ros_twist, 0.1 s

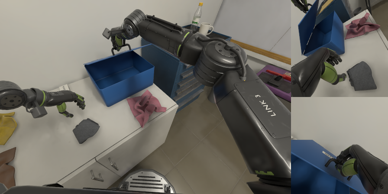R 662 180 312, 29 22 -93, 71 60 36, 0, tips 16 41 122, 23 54 125, 5 54 124, -12 56 122, -27 54 109. L 369 338 153, 0 0 -100, -87 50 0, 40, tips 15 -19 124, 21 -74 125, 4 -74 125, -13 -75 122, -27 -77 109. Base. Head 3 49. Camera 101 8 575, 66 3 -75, 5 -100 0

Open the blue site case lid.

right_twist: {linear: {x: 0.011, y: 0.011, z: 0.021}, angular: {x: 0.00, y: 0.00, z: 0.00}}
right_gripper: {position: 0.000}
right_thumb: {thumb_x: 0.000, thumb_y: 0.000, thumb_z: 0.000}
right_index: {index_x: 0.000, index_y: 0.000, index_z: 0.000}
right_middle: {middle_x: 0.000, middle_y: 0.000, middle_z: 0.000}
right_ring: {ring_x: 0.000, ring_y: 0.000, ring_z: 0.000}
right_little: {little_x: 0.011, little_y: -0.013, little_z: 0.002}
left_twist: {linear: {x: 0.000, y: 0.000, z: 0.000}, angular: {x: 0.00, y: 0.00, z: 0.00}}
left_gripper: {position: 0.040}
left_thumb: {thumb_x: 0.000, thumb_y: 0.000, thumb_z: 0.000}
left_index: {index_x: 0.000, index_y: 0.000, index_z: 0.000}
left_middle: {middle_x: 0.000, middle_y: 0.000, middle_z: 0.000}
left_ring: {ring_x: 0.000, ring_y: 0.000, ring_z: 0.000}
left_little: {little_x: 0.000, little_y: 0.000, little_z: 0.000}
cmd_vel: {linear: {x: 0.000, y: 0.000}, angular: {z: 0.00}}
head: {pan: 0.00, tilt: 0.00}
